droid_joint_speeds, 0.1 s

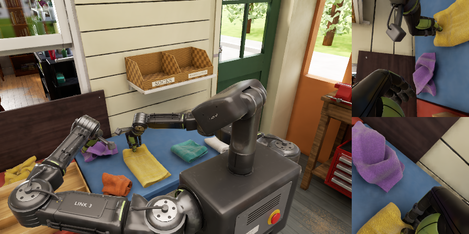R joints 90 -4 -96 45 65 -64 57, 666 49 835, -2 0 -100, 100 0 -2, 0, tips 15 34 123, 21 48 125, 2 47 125, -13 47 121, -28 49 110. L joints 100 54 -88 99 66 -59 -8, 603 265 967, 43 40 -81, -68 74 0, 38, tips 15 -20 124, 21 -73 125, 4 -73 125, -12 -74 122, -28 -76 109. Torso joints 297. Base. Camera -300 399 1536, 75 -47 -46, -54 -84 -2

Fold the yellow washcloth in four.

[0.06, 0.29, 0.23, 0.78, -0.44, -0.32, 0.43, 1.00, 0.000, 0.000, 0.000, 0.000, 0.000, 0.000, 0.000, 0.000, 0.000, 0.000, 0.000, 0.000, 0.000, 0.000, 0.000, 0.05, 0.00, -0.06, -0.01, 0.02, 0.03, 0.01, 0.61, 0.000, 0.000, 0.000, 0.000, 0.000, 0.000, 0.000, 0.000, 0.000, 0.000, 0.000, 0.000, 0.000, 0.000, 0.000, -0.003, 0.000, 0.000, 0.00]
